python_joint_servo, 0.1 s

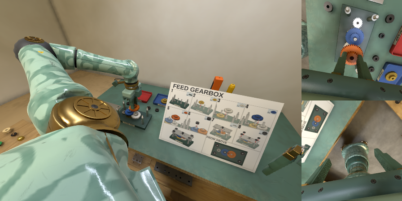R joints 123 18 -96 107 -101 102 -126, 411 -26 249, 0 0 -100, 0 -100 0, 110. L joints 66 116 -74 123 117 -83 -19, 267 528 119, 0 1 -100, 77 64 1, 26. Torso joints 277. Base. Head 62 39. Camera 132 76 524, 37 69 -63, 88 -47 0
right.servo_j([2.148, 0.319, -1.683, 1.862, -1.755, 1.788, -2.193])
right.gripper.move(0.110)
left.servo_j([1.155, 2.026, -1.294, 2.141, 2.051, -1.444, -0.326])
left.gripper.move(0.026)
torso.move(0.277)
base.move(0.000, 0.000, 0.000)
head.move(1.082, 0.677)

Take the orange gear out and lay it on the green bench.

left.servo_j([1.215, 2.139, -1.341, 2.135, 2.107, -1.465, -0.446])
left.gripper.move(0.016)
